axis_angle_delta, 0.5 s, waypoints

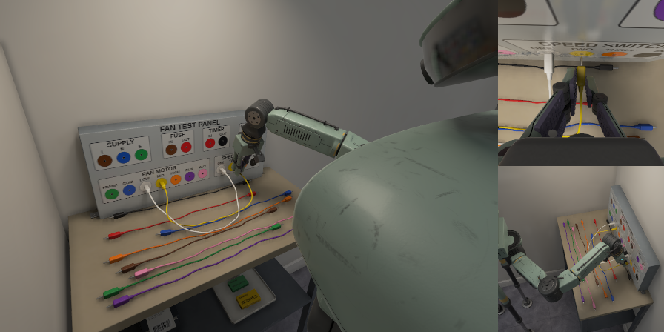R 820 -151 97, 39 1 -92, 3 -100 0, 12. Base. Camera 122 272 529, 74 -49 -46, -52 -85 7

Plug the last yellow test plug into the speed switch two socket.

position: 1.1 0.0 0.0; gripper: 0.0
base: 0.0 0.0 0.0
